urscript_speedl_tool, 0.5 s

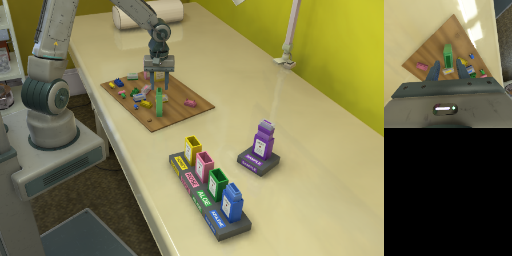R -90 750 1292, 1 100 0, -100 1 -5, 40. Base. Camera 886, 3 59 81, 100 -4 0

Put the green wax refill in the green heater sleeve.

speedl(in_tool([0.001, 0.001, 0.052, 0.00, 0.00, 0.00]), a=5)
rq_move(162)
set_base([0.000, 0.000, 0.000])
